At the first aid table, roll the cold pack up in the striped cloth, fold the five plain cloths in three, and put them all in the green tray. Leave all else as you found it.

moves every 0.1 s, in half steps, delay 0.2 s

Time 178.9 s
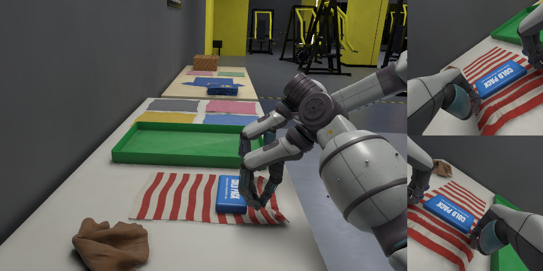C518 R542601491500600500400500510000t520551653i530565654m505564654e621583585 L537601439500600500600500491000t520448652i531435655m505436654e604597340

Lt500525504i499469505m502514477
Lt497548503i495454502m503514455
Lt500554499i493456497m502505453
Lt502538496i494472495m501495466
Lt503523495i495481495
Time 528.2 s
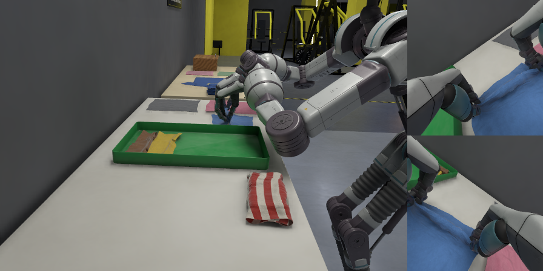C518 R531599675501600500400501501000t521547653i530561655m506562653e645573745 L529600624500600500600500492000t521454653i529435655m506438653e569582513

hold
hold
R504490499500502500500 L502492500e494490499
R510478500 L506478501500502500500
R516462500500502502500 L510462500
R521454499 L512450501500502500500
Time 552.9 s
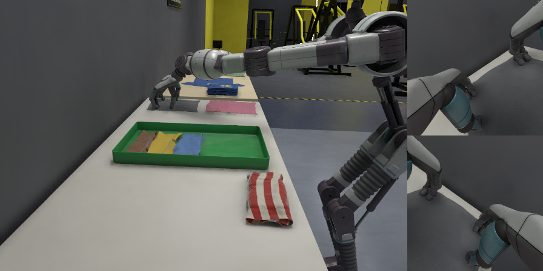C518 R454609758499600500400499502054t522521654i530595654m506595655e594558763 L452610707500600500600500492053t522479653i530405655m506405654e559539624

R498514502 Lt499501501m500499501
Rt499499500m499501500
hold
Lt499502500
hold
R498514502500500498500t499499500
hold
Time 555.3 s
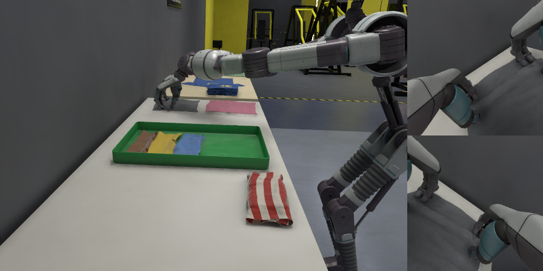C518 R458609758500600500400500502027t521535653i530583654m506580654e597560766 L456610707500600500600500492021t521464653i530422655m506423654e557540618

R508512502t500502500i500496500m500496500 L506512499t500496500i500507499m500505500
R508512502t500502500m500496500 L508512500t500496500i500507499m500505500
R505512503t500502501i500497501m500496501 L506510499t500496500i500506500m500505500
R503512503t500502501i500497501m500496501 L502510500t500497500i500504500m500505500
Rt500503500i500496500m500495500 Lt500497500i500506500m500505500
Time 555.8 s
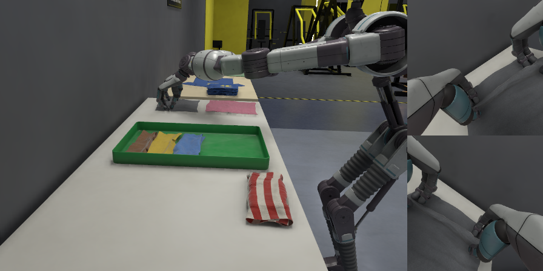C518 R460609758500600500400500502017t522539653i529579654m506575654e599560767 L458610707500600500600500492007t521457653i530430654m506430654e557540615

Rt500505500i500494500m500494500 Lt500496500i500507499m500505500
Rt500505500i500494500m500495500 Lt500495500i500507499m500505500
Rt500505500i500495500m500495500 Lt500495500i500507498m500504500
Rt500505500i500494500m500495500 Lt500495499m500502499
Rt500506500i500495500m500495500 Lt501487496i499512496m501504498
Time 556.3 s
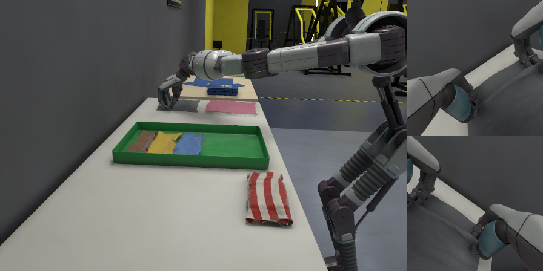C518 R460609758500600500400500502005t522544654i529571655m506567655e599560767 L458610707500600500600500492000t521455654i530433656m506437655e557540615

Rt500506500i500494500m500495500 Lt502481493i499515494m501506496
R500512502t500507499i500494499 Lt502481493i499515494m501506497
Rt499506499m500499500
Rt500512496i500493497m501496498
Rt501519494i500489496m501494497
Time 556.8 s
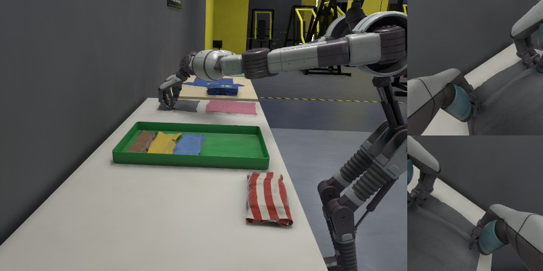C518 R460609758501600500400501502000t522546655i530566656m505562655e599560767 L458610707501600500600499492000t522454653i530436655m506439654e557540615

Rt502524491i499486494m501493496
R497512503t501523492
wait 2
R497506503 L498506502
R500502502 L500500500
R500492502 L500492500
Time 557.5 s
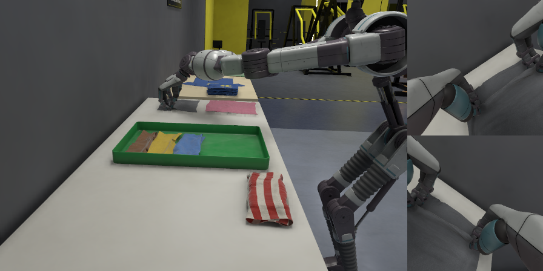C518 R460609758501600500400501502000t522548654i529566655m506561655e599560767 L458610707501600500600499492000t522454653i530436655m506439654e557540615

R503480503 L502482498
R506470501 L506470499
R508468500 L508466500
R506470499 L506470499
R504474499 L504476499
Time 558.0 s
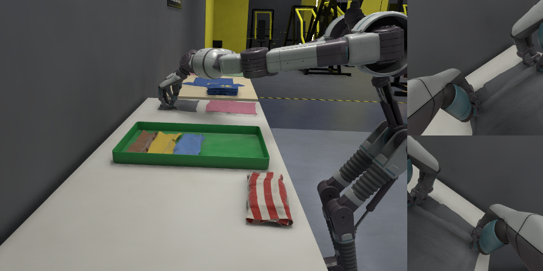C518 R461605758501600500400501502000t522548654i529566655m506561655e600558769 L459606707500600500600500492000t522454653i530436655m506439654e555538613

R504482501 L504482499
R504488501 L502488498
L502494500
hold
hold
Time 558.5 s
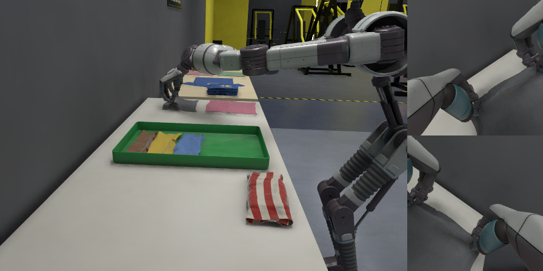C518 R462599758501600500400501502000t522548654i529566655m506561655e600557770 L460600707500600500600500492000t522454653i530436655m506439654e555536611

hold
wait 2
R504488499 L504488499
R509474498 L509474498
R517454498500502502500 L515454495500502500500e491472477
R524442495 L522442495500504500500e488466471
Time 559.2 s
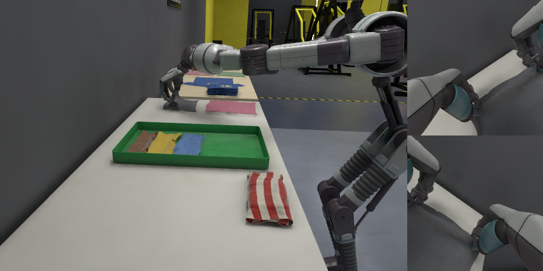C518 R463597758501600500400501502000t522548654i529566655m506561655e601556771 L460598707501600500600499492000t522454653i530436655m506439654e554535610

R530428493502502500500 L526426494e490462463
R535422492500502500500 L533422491498504500500e490464463
R537416490500502500500 L535414490e490456463
R541416491 L540414489
R542422485e519470525 L542420485
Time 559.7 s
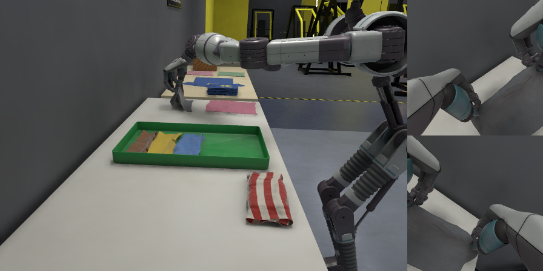C518 R471578756500600500400500504000t522548654i529566655m506561655e606551778 L467580705500600500599500489000t522454653i530436655m506439654e551525601

R543426483 L543426481
R540434470 L542434471
R538442458 L539442456500500498500
R535448436 L533448436e497474425
R532452421 L531452419e499474414
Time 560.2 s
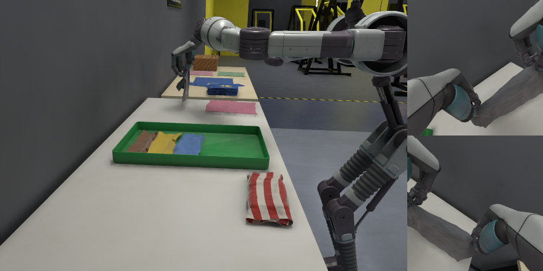C518 R481560749500600501400500504000t522548654i529566655m506561655e609545782 L478561699500600500599500489000t522454653i530436655m506439654e550518588

R533462411 L531460411e505482407
R531470409 L531468409e509488406
R532482413 L532482413e513494409
R531494417 L532494415e514502413
R530496421 L531498419e518504414
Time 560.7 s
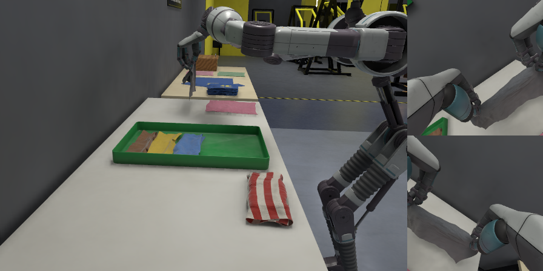C518 R490551728500600501400500504000t522548654i529566655m506561655e606543780 L486552677499600500599501489000t522454653i530436655m506439654e551513565

R531498419 L529498416e519504418
R531496417 L530496415e523502417
R532498415 L532498413e527502416
R532496415 L530496415e532500415
R532498415 L530498413
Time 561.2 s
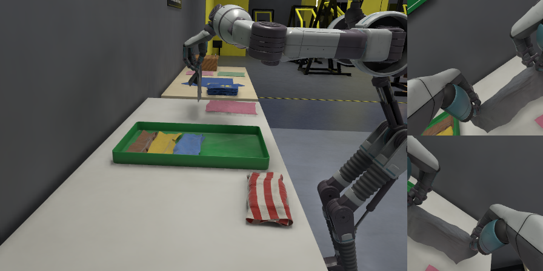C518 R497551709500600501400500504000t522548654i529566655m506561655e601545776 L493552658500600500599500489000t522454653i530436655m506439654e556514543

R532500413 L530500413
R530498413e465502465 L530500413
R530498413e463500463 L530500413e545500420
R530498413e463502457 L529500410e549498421
R530498413e462504452 L529498410e553500422
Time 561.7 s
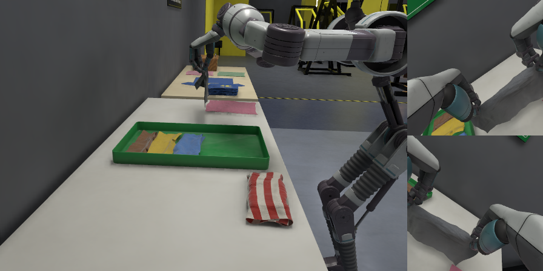C518 R505550684500600501400500504000t522548654i529566655m506561655e592546767 L502551633500600500599500489000t522454653i530436655m506439654e566516522

R529498410e460504450 L529500410e556504425
R527500410e459502446 L527500410e558502425
R527498410e460502442 L525498409e560500427
R526498412e460482450 L527500410e565502431
R526500412e461466456 L527500410e569502434
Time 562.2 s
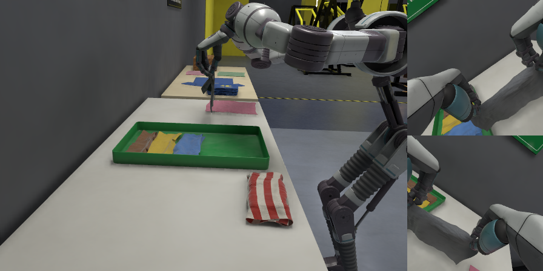C518 R512550663500600500400500504000t522548654i529566655m506561655e582547753 L509551612500600500599500489000t522454653i530436655m506439654e581516502

R524498411e462452459 L524498411e570500436
R524500411e463448457 L522498411e573500441
R522498413e465438455 L521500410e575500443
R520500412e466446449 L520502412e574500445
R518498414e467442445 L518500412
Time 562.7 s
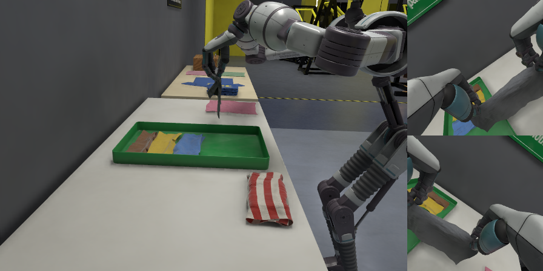C518 R518550640500600501400500504000t522548654i529566655m506561655e572535741 L515550589500600500599500489000t522454653i530436655m506439654e600516485

R518502414e470454444 L516502411
R515504415e472474434 L516504413
R514512413e473488428 L514510413
R514518413e477470431 L512518412
R512522412e480462434 L512522412
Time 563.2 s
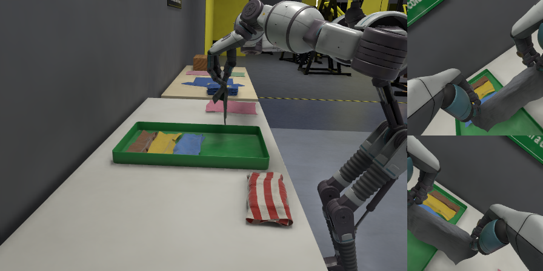C518 R522550618500600501400500504000t522548654i529566655m506561655e564526725 L519551567501600500599499489000t522454653i530436655m506439654e619516474

R512526412e482452434 L512526412
R511532414e485470431 L511532414
R508528422e488492434 L508530422
R505524433e491506439 L505524431
R503524449e494510454 L503522449
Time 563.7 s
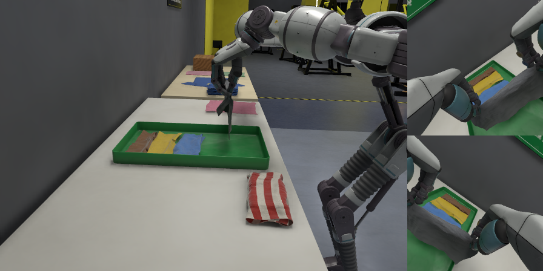C518 R526557593500600501400500504000t522548654i529566655m506561655e559517706 L522558542501600500599499489000t522454653i530436655m506439654e638516467

R502514466 L502512464
R500506484 L500504482
hold
hold
hold
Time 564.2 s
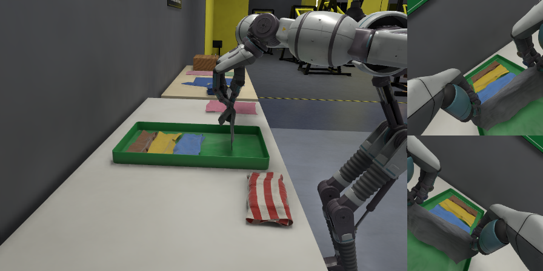C518 R526561585500600501400500504000t522548654i529566655m506561655e558519698 L523562534501600500599499489000t522454653i530436655m506439654e643516466

hold
hold
hold
hold
hold
hold
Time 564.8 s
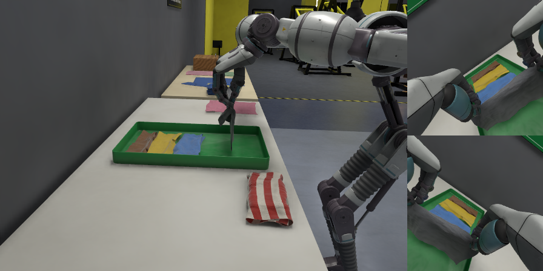C518 R526561585500600501400500504000t522548654i529566655m506561655e558519699 L523561534501600500599499489000t522454653i530436655m506439654e643516466

R498504500 L500506500
R498510502 L498512500500500502500
R496518501498500500500 L496518501
R493524503 L493524503
R491530502 L491530502
R489534502 L489532502
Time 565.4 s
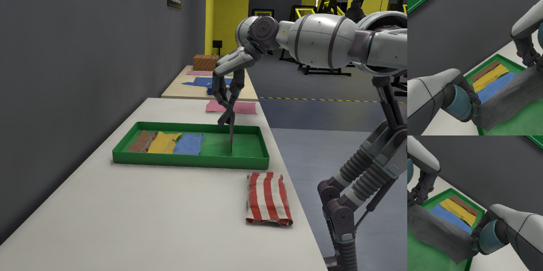C518 R525564585500600500400500504000t522548654i529566655m506561655e559521699 L522565535500600500599500489000t522454653i530436655m506439654e643517466

R487534501 L487534501
R487534501e501514506 L487534501
R485532503e501512506 L485534501
R483532502e501514504 L484532500
R481530502e502512502 L481528502
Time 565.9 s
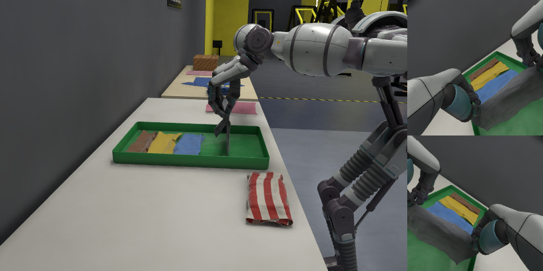C518 R522573586500600500400500504000t522548654i529566655m506561655e559526700 L518574535500600500599500489000t522454653i530436655m506439654e640519466

R481530502 L479528501
R477526501 L477528501
R475526500 L475526500
R473524500 L473524502
R473526502 L473526500
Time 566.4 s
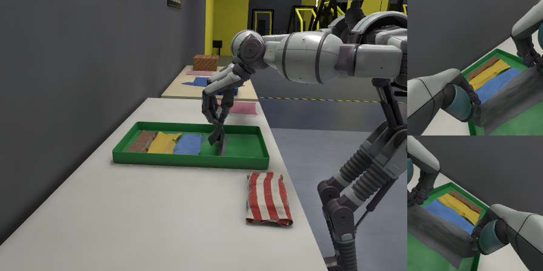C518 R517580586500600500400500504000t522548654i529566655m506561655e559529700 L513581536500600500599500489000t522454653i530436655m506439654e635521468

R475526502 L475526502
R475526502 L475524500
R479522501 L477522501
R481520502 L481520502
R485516501 L485516501
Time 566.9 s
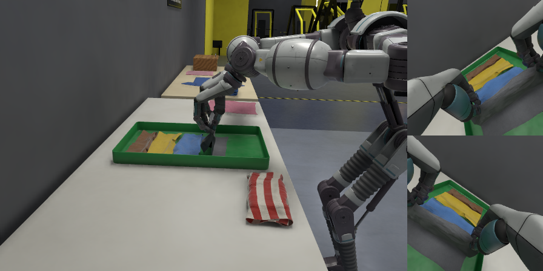C518 R510586587501600500400501504000t522548654i529566655m506561655e560533699 L507587536500600500599500489000t522454653i530436655m506439654e630523470

R490510500 L490510500
R496504501 L494504499500500502500
hold
hold
R500500500
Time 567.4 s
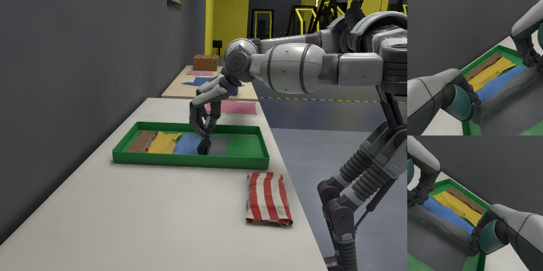C518 R508589587500600500400500504000t522548654i529566655m506561655e560534699 L504590536499600500599500489000t522454653i530436655m506439654e628524471

hold
L500502500
R498502500 L496504501
R494506501 L490508500
R492508500500498500500e500498500 L485512501
R492510498500498502500e500498500 L485516501
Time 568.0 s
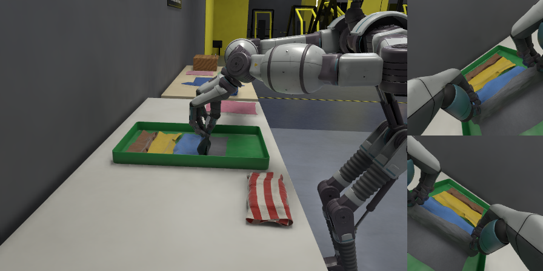C518 R507589587500600500400500504000t522548654i529566655m506561655e560534699 L503591536499600500599501489000t522454653i530436655m506439654e627525471

R498508498499500504500e500500500 L494514501500500502500
R509508498499500506500 L506512499501500506500
R519506498500500510500 L517508498502500511500
R527506498499500512500 L524506495502500511500
R529508498501500513500 L525508498501500513500
